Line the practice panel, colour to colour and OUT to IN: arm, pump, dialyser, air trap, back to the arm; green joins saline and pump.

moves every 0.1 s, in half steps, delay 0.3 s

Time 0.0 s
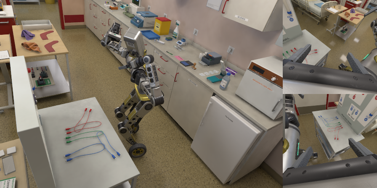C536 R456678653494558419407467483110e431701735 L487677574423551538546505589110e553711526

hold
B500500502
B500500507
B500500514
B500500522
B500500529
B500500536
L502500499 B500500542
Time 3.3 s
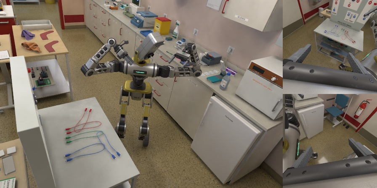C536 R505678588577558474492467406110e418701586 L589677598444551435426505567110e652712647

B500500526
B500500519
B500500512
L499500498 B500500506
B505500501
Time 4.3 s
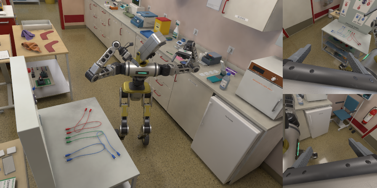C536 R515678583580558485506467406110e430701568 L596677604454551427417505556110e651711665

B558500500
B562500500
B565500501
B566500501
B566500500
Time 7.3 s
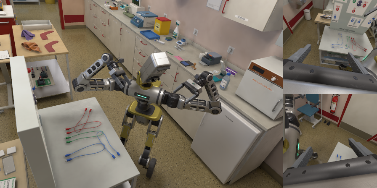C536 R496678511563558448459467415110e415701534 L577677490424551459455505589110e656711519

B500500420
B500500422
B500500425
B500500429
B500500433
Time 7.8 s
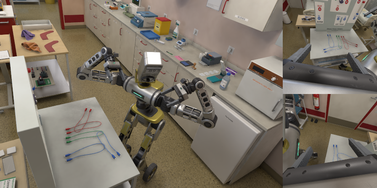C536 R481678525544558431435467431110e412701572 L552677480415551484484505599110e636711483

B500500437
B500500443
L502500499 B500500449
B500500456
B500500463
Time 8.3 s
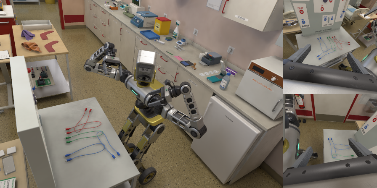C536 R473678541524558422420467451110e419701605 L530677479414551507511505599110e611711459

B500500470
B500500478
B500500487
R501500497 L502500499 B500500494
hold
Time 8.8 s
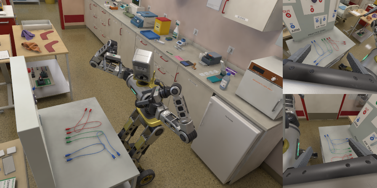C536 R470678550513558419413467463110e427701623 L518677480416551519525505597110e594711449

R500500500
hold
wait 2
R485508498500500500460 L489508505500500500460
R465516496501502497500 L475518508500500500460
R442526493501516486500 L452530513502496499460
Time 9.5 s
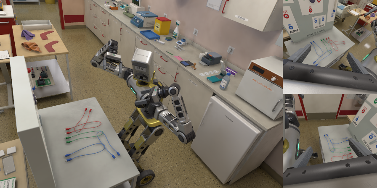C536 R470678551511558419413467464110e428701626 L516677481416551521527505596110e591711447

R425534492501530474500 L436542518503492498460
R421540494502538464500 L433548520508488493500
R423542497502542457500 L436546518513484490500
R429542499503542451500 L439542516515482491500
R434542503502540450500 L442542516519482489500
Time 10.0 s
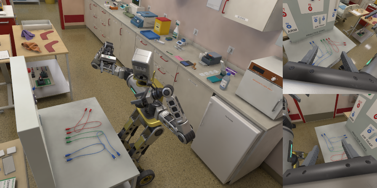C536 R459684549508557418406477475070e428709631 L507683483416551519524503597070e590711447

R439542507502538450500 L443546518523480484500
R442544509505538450500 L437550519527478479500
R446546512507536449500 L431554521530474477500
R447548513507536449500 L429556522532474476500
R452550517508536448500 L429558522529474475500
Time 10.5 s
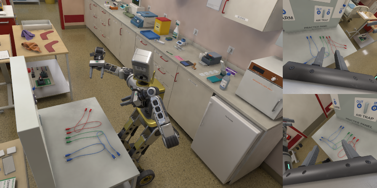C536 R440695550503557418403522512070e433719642 L490696488420558514507486599030e564712436

R455552523511534449500 L428560520528476476500
R457556526512534451500 L426560521523478479500
R460558527516536453500 L426560521515480482500
R462560530517538455500 L427560519505484485500
R465560535520540455500 L426562517498488489500
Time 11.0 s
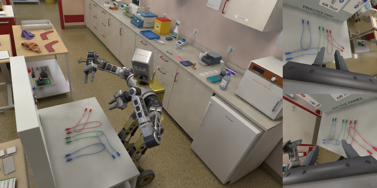C536 R426709554504562421435561544070e437723649 L470712494432572515478461589030e538713435

R467562539522542459500 L425562515491490496500
R468564540521544461500 L424560513484494500500
R470566544523546465500 L425560511477496505500
R474568546524548467500 L425560511472496508500
R475568548522550468500 L424560509467498511500e446510538
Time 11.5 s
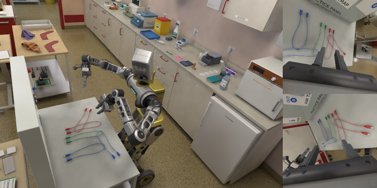C536 R415726563506572431487569571070e442724655 L450729500439579508461462584030e517718441

R479566550522552470500 L424560506465498512500e450510537
R482566551520552471500 L426562505468498512500e454518540
R483566550518552472500 L427562507471496513500e454522544
R483562550516554472500 L429564506474496511500
R488562549513554471500 L430568505479494508500
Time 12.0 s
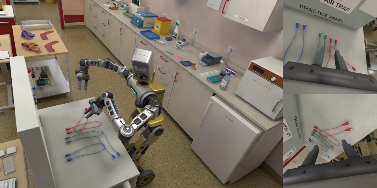C536 R408744576502584445542549576070e447723661 L429745503434574485460483590030e501721451

R491558547513554471500 L433572501487492506500
R493552542510552470500 L439574500492492502500
R495542534507546470500 L450570495496494500500e478514537
R497532525505538474500 L464560494e482500528
R499518514503524482500 L476540491
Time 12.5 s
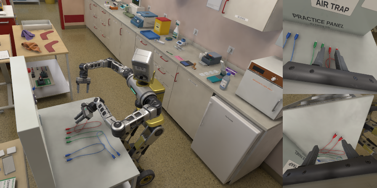C536 R405762590501591458585521548070e452723665 L410764506429562467456499590030e490729465

R500508507501512490500 L487526494
hold
hold
R502500499500500500500
hold
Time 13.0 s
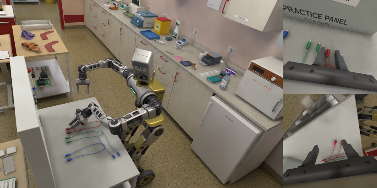C536 R404769596508591460598501521070e453723666 L401777505430561464454500589030e486732471

L499504498
L493520497500498500500e495498508
L490538495e493496511
L486546492e494504513
L486546492e493508516
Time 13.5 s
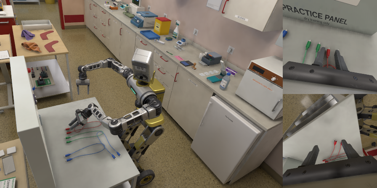C536 R404769596508591460598500520070e453723666 L400778505430562464454500589030e486732471

L487538494e494502513
L491526496e495500510
L495516496e497502507
L497510499
hold
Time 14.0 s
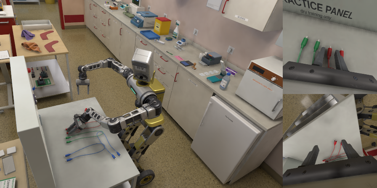C536 R404769596508591460598500520070e453723666 L397789503430562463453500588030e484733475

hold
L500502500500500500470
hold
hold
hold
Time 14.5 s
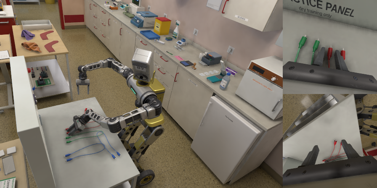C536 R404769596508591460598500520070e453723666 L396791502430561463453500588030e484733476

hold
hold
R496498493 L500484500
R490498487 L498462501501498502500
R487498478497500499500 L493426504505498504500
R481498469 L492400510510500505500
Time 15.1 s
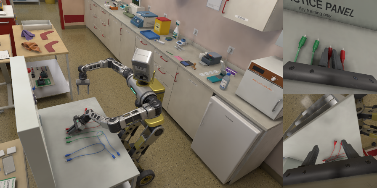C536 R404769596508591460598500520070e453723666 L396791503430561463453500588012e484733476

R477498462497500499500 L486386515518500510500
R476498461496500500500 L480382521524500513500e502448485
R476498461497500499500 L477382528528502516500
R476498461497500499500 L475382532532502518500
R478500460497500499500 L471382534535500519500
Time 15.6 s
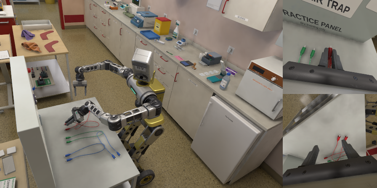C536 R399769588509590458598500520070e447727660 L394767505427561469453488587012e484724472

R478500460497500499500 L470382532533500520500
R478502460497502499500 L473382533530500519500e498462508
R478502460496502500500 L475382529529502517500
R481502460 L477380528527502514500
R480502459497500499500 L480380524524500513500
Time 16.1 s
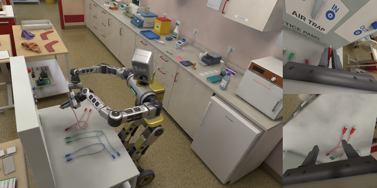C536 R392768577510589456598499520070e440732651 L386734514417554487458455579012e484714471

R481502458497500499500 L481380523520500514500
R482504459 L484380517516500511500
R482504459498500501500 L489380513511500507500
R484506458496500500500 L492384510507500503500
R487510459 L494396509
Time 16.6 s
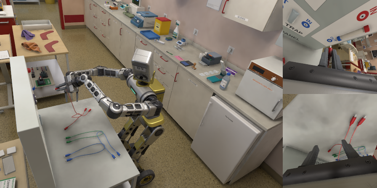C536 R387769565510588453598499520070e434734640 L381701521410544499466433566012e482703477

R490512460 L496412505501500502500
R494512464 L498430501
R497512469 L500444500
R499510479 L501462502
R501506490 L500478500
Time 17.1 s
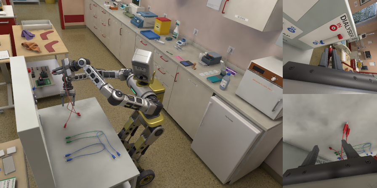C536 R383772554510587452598500520070e430735630 L379673523409542501468429563012e482688490

L499492498
R501502497
hold
R500500500 L500500500
hold
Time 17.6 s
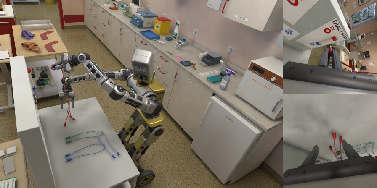C536 R383773550510587451598500520070e430736626 L379666523409542501468429563012e484682497

hold
hold
hold
hold
hold
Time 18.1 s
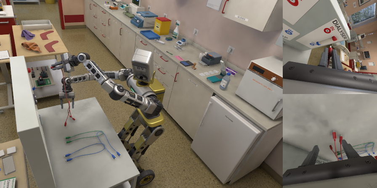C536 R383773550510587451598500520070e430736626 L379666523409542501468429563012e483682497

hold
hold
hold
hold
hold
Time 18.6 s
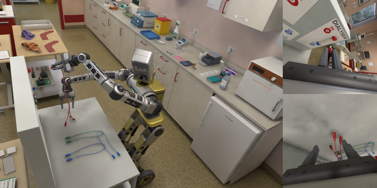C536 R383773550510587451598500520070e430736626 L379666523409542501468429563012e483682497

hold
hold
hold
hold
hold
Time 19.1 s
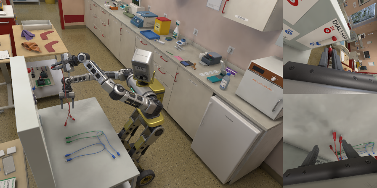C536 R383773550510587451598500520070e430736626 L379666523409542501468429563012e483682497

hold
hold
hold
hold
hold
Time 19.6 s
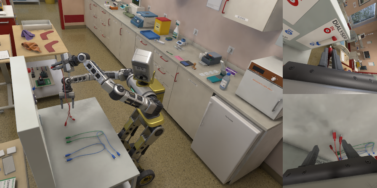C536 R383773550510587451598500520070e430736626 L379666523409542501468429563012e483682497

hold
hold
hold
hold
hold
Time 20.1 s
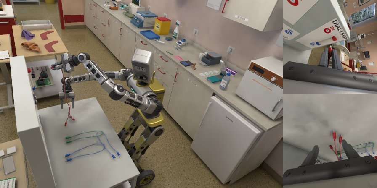C536 R383773550510587451598500520070e430736626 L379666523409542501468429563012e483682497

hold
hold
hold
hold
hold
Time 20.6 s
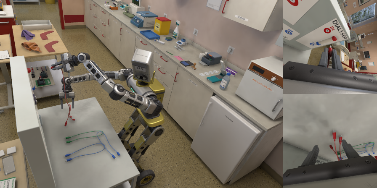C536 R383773550510587451598500520070e430736626 L379666523409542501468429563012e483682497

L503486501499502503500
L505470501497506507500
L513450502496508512500
L518436503496510516500
L525426503495512519500
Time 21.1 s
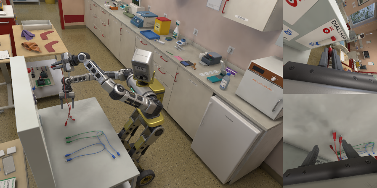C536 R383773550510587451598500520070e430736626 L379664523409541502470429564012e484682497

L529418506494514520500
L533416508494516520500
L536416509495516522500
L538416505495514522500
L539416507494514520500
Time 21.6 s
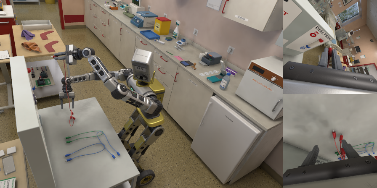C536 R383773550510587451598500520070e430736626 L385644524404526511489429570012e487677493

L540418508494514520500
L539422507494512520500
L536430506495512519500
L535436507496512516500
L526450505496508512500
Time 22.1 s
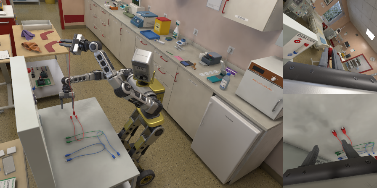C536 R383773550510587451598500520070e430736626 L396622526403507523513433574012e492671490

L519464505496506509500
L509482504
hold
hold
hold
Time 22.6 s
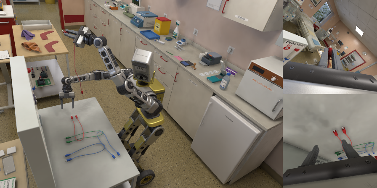C536 R383773550510587451598500520070e430736626 L404608528405496531527439574012e495667491

hold
hold
hold
hold
hold
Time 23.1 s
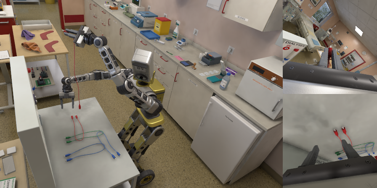C536 R383773550510587451598500520070e430736626 L404608528405496531527439574012e496667491

hold
hold
hold
hold
hold
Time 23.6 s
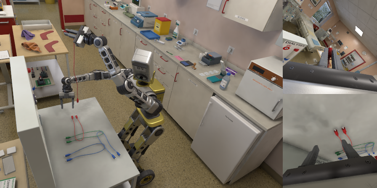C536 R383773550510587451598500520070e430736626 L404608528405496531527439574012e496667491

hold
hold
hold
hold
hold
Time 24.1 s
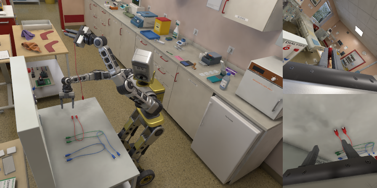C536 R383773550510587451598500520070e430736626 L404608528405496531527439574012e496667491

hold
hold
hold
R499490503 L503508501502496496500
R501478506 L507518500504492491500
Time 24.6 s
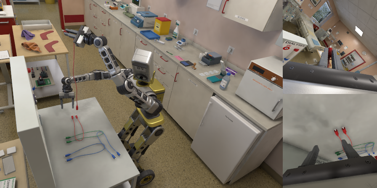C536 R383773550510587451598500520070e430736626 L404608528405496531527439574012e496667491

R507460512500496500500 L516538504505488481500
R515450517499490498500 L523558507508482471500
R531454524499482498500 L530580507510476466500
R546466530500476500500 L534596510510476463500
R557484533500474500500 L534604510510478463500
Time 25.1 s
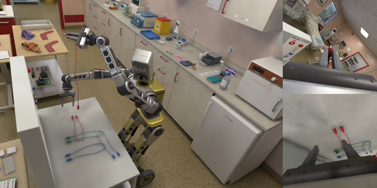C536 R384769551510587452598500521070e429734627 L406612528403503526518435574012e496667489

R561502531500472500500 L531604509511480468500
R562518525500472500500 L527604509509482473500
R563526518499474498500 L522602505505486478500
R563532511499478498500 L516592507503492486500
R559536504500480500500 L510578505503496493500
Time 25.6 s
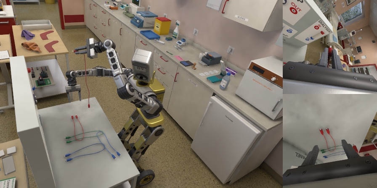C536 R398762560522587455590500544070e432733636 L415641531406534506478428566012e497668483

R548534494500486500500 L507562503
R535530488499492498500 L503548501
R522520487 L501532502499502498500
R513512490 L500518500
L500508500
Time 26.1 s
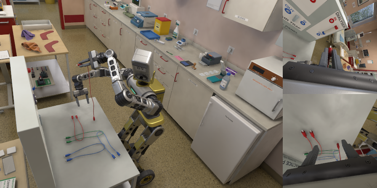C536 R414771561529586459581500559070e436736643 L419662532409542501468429563012e495676476

R502502499
hold
hold
hold
hold
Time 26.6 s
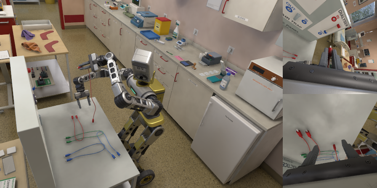C536 R416773559530586459580500560070e437738642 L419666532409542502468429563012e495678474

hold
hold
hold
R523518472501500502500
R547538446
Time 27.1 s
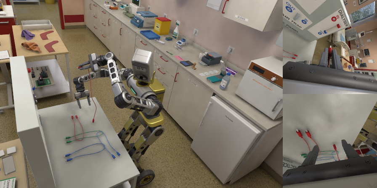C536 R416773559530586459580500560070e437738642 L419666532409542502468429563012e495678474

R555542441
R549538447
R544534452
R540530457502500499486
R533524461
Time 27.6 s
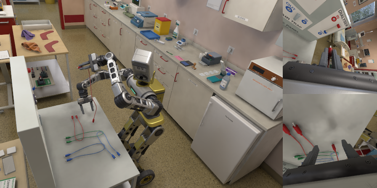C536 R425781549530587460580500560070e436742638 L419666532409542502468429563012e495678474

R527520467501500502483
R521514473
R518508480500500500492
R512504486
R506504491500500500464
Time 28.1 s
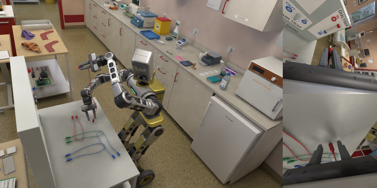C536 R435788538529587461580500560044e435747630 L419666532409542502468429563012e495678474

R502502496
hold
hold
hold
hold
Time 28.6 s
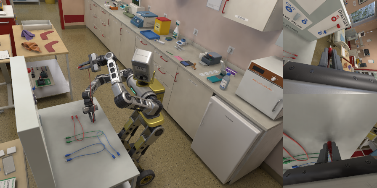C536 R437789535529587461580500560012e435749627 L419666532409542502468429563012e495678474

hold
hold
R498486497498500504500 L502506485493498497500
R494466490495500510500 L506516464486498492500
R483440473488500523500 L509528434478500487500
